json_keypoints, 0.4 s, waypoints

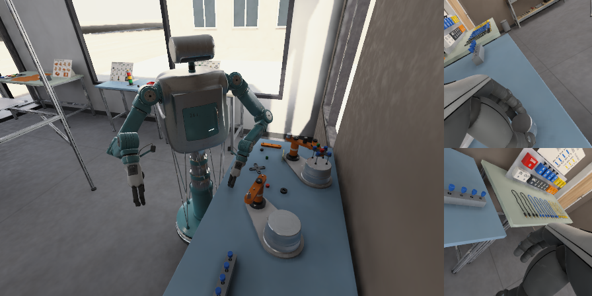R 450 -395 253, 0 0 -100, 98 -20 0, 59, tips 15 10 124, 21 84 125, 4 84 126. L 334 67 43, -16 -20 -97, -77 64 0, 26, tips 15 -24 124, 21 -65 126, 4 -66 125. Base. Camera 1155 -378 852, -77 37 -53, 45 89 -3
{"right": {"points": [450.0, -394.6, 373.2, 411.6, -386.7, 253.1, 489.0, -402.8, 253.3], "thumb": [14.8, 9.6, 124.3], "index": [20.9, 83.5, 125.2], "middle": [3.6, 83.8, 125.6]}, "left": {"points": [353.6, 90.3, 159.1, 316.2, 81.5, 43.1, 352.0, 51.9, 43.1], "thumb": [14.8, -24.1, 124.1], "index": [21.2, -65.2, 125.9], "middle": [4.1, -66.0, 125.0]}, "base": [0.0, 0.0, 0.000]}

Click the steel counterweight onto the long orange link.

{"right": {"points": [449.8, -394.6, 373.3, 411.4, -386.7, 253.2, 488.8, -402.9, 253.4], "thumb": [14.8, 9.0, 124.3], "index": [20.9, 83.2, 125.1], "middle": [3.6, 83.9, 125.6]}, "left": {"points": [381.1, 113.6, 241.2, 352.0, 95.5, 125.2, 378.7, 79.3, 125.2], "thumb": [17.7, -49.1, 117.1], "index": [20.1, -47.1, 119.8], "middle": [4.1, -59.0, 122.0]}, "base": [0.1, 0.0, 0.000]}
